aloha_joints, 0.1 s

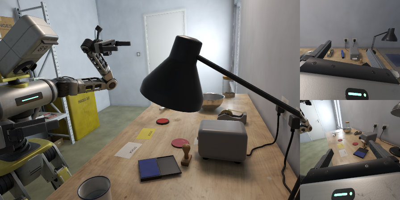R joints 26 26 19 118 -81 84 -39, 430 -197 265, 42 90 -7, 90 -40 17, 110. L joints 73 63 -11 133 -123 88 32, 419 289 458, 99 -7 -7, -8 -98 -18, 110. Torso joints 398. Camera 851 -514 428, -35 90 -26, 94 34 -8
[1.276, 1.097, -0.200, 2.317, -2.152, 1.538, 0.550, 1.00, 0.446, 0.460, 0.335, 2.065, -1.421, 1.459, -0.677, 1.00, 0.398]

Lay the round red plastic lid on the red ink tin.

[1.276, 1.097, -0.200, 2.317, -2.152, 1.538, 0.550, 1.00, 0.446, 0.460, 0.335, 2.065, -1.421, 1.459, -0.677, 1.00, 0.398]
